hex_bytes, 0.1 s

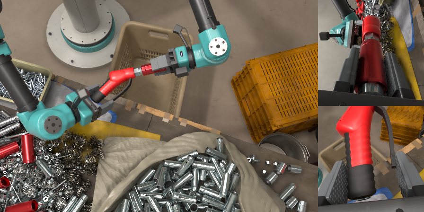R -159 943 334, 71 41 57, 66 -8 -75, 64. L 11 908 423, -96 20 -19, 19 98 5, 33. Camera 1828, 2 95 31, 100 -2 0

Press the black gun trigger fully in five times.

80080080180080080095F8008007FF800800800BF6
